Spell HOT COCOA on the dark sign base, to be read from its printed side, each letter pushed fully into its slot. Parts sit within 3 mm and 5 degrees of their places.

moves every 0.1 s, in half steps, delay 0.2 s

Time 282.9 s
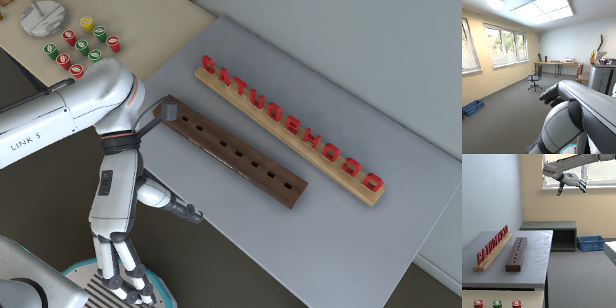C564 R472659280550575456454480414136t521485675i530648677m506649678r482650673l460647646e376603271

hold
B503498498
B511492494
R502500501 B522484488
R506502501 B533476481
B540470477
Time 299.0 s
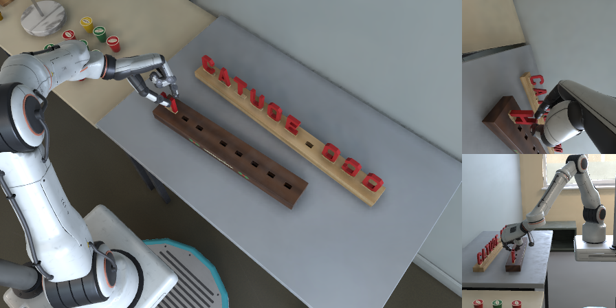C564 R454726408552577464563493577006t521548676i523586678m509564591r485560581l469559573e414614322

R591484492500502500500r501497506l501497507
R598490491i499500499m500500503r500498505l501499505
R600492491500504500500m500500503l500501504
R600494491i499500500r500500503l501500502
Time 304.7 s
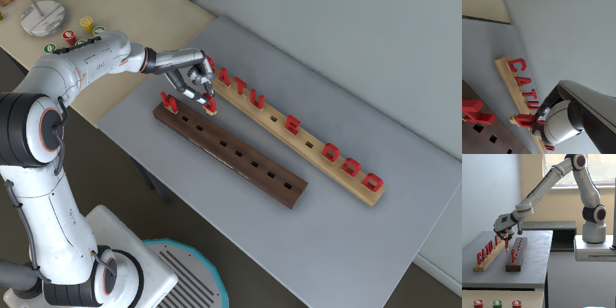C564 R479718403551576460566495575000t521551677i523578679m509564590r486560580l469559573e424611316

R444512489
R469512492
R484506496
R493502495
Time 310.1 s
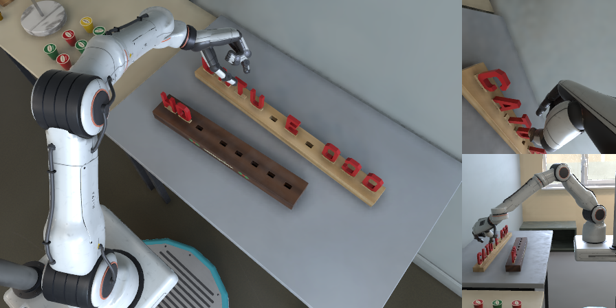C564 R506724426550577459569494573018t521539676i521595678m509561605r486557594l469555585e434625336

R499526497t500504500i501495500
R500520496t500503500i501493500
R500510496t500504500
R501504496t499504500i500494500
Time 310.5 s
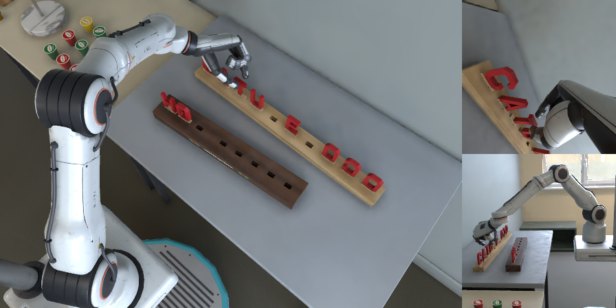C564 R506729425550576459568495573009t522544676i522588678m509561605r486557594l469555585e435627337

R501500498t500504500i501494500
Rt500504500i501494500
Rt500501500i500497500
Rt501506498i501493497m500500499r500500499l501501499
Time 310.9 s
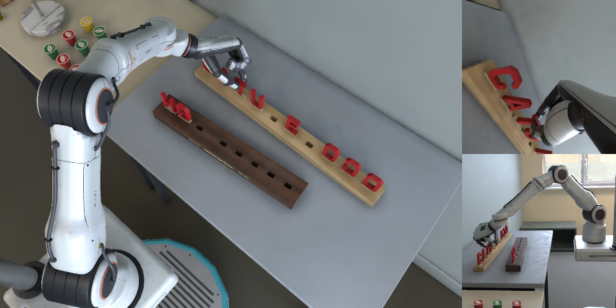C564 R506731425550576459568494573001t521548677i523580679m509561605r486557594l469555585e435627338

Rt501513496i502486495m500500496r500500496l501501496
Rt502518494i503482493m500500495
R499492497m500500495r500500496l501501496
R499484497t502518494m500500495r500500496l501501496
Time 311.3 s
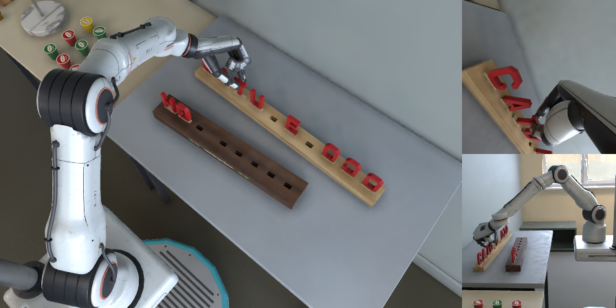C564 R506731425550576459568494573000t521550676i523578678m509562602r486557591l470556582e435627338

R499472497m500500496r500501496
R501466496m500500496r500501496l500501497
R501468496m500500496r500501496l500501497
R501478498t502517495i503482493m500500496r500501496l500501497
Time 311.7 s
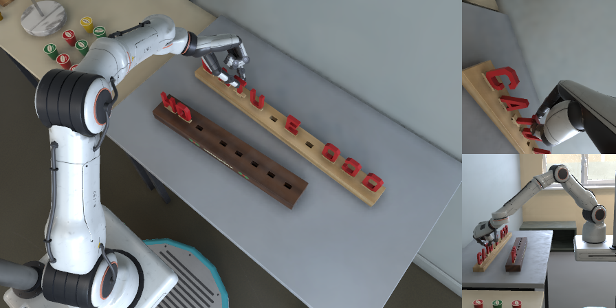C564 R506728425550576459568494573000t521550676i523578678m509562597r486557587l470557578e434626337

R501488498m500500496r500501496l500501497
hold
Rm500501497r500502498l500501498
hold
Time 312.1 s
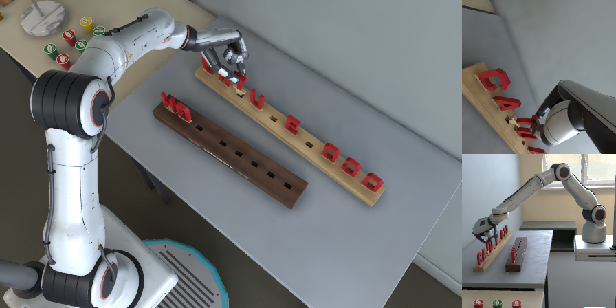C564 R506724425550577459568494573000t521550676i523577678m509562592r486558582l469558574e434625335

R498496495
R485488483m500501499r499501499
R468482466503498499500
R449482448
R436484437500496500500
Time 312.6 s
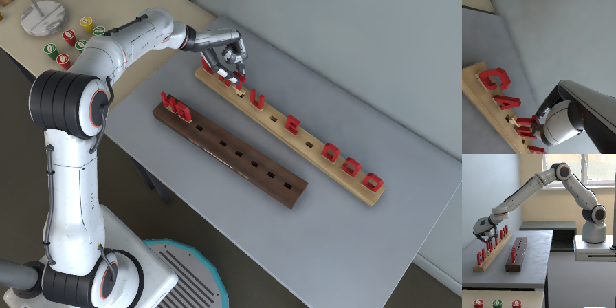C564 R505723424550576459568494573000t521550676i523577678m509563589r486560580l469559572e434624334

R429486430498496499500
R424486424498496499500
R423490423497496501500
R428494425497498501500
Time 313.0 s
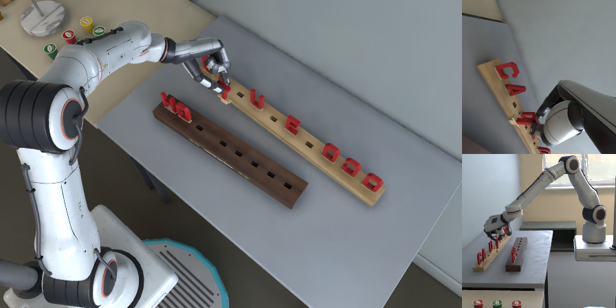C564 R492719412553576463565492575000t521550676i523577678m509564589r485561579l469559572e427614322

R444504440497500501500
R462512455497500501500
R478512472
R491506486
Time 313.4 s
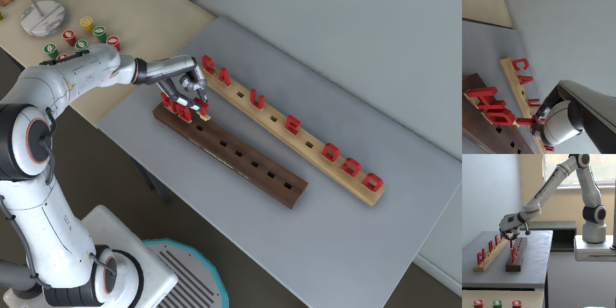C564 R475719396555576465562491578000t521550676i523577678m509564589r485561579l469559572e421607308

R498502495
hold
hold
hold
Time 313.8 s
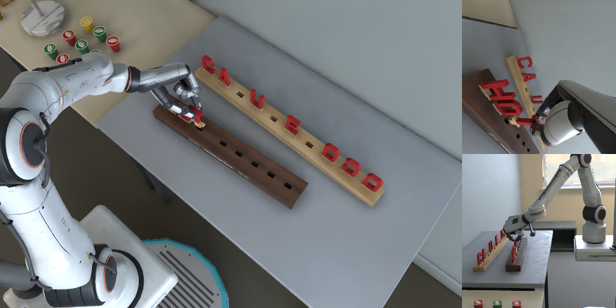C564 R473720393554576464562492578000t521550676i523577678m509564589r485561579l469559572e421607307

R503504497499502502500
R504508500497502503500
R504510500
R501510498
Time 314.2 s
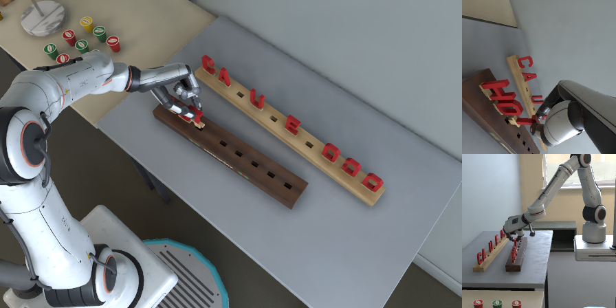C564 R473721393553576463563493577000t521550676i523577678m509564589r485561579l469559572e421607308

R500512496
R501512496
R501508496
R501504498
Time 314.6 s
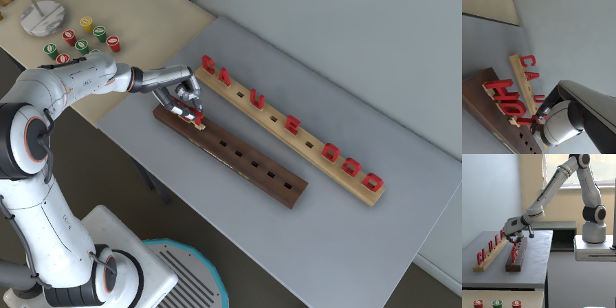C564 R473724393553576462563495577000t521550676i523577678m509564589r485561579l469559572e421608310

hold
hold
R501498496
hold
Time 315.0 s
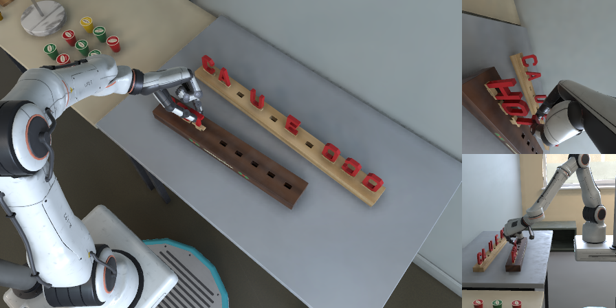C564 R473725394553576462563495577000t521550676i523577678m509564589r485561579l469559572e421608311

hold
hold
R501504498
R501510498
R501514498
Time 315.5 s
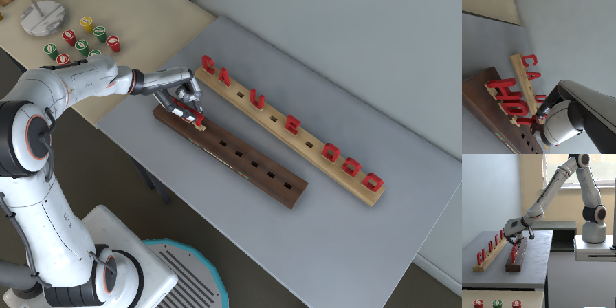C564 R473725393553576462563495577000t521550676i523577678m509564589r485561579l469559572e421608311

R501514496
R501510496
R501506498
R499504497
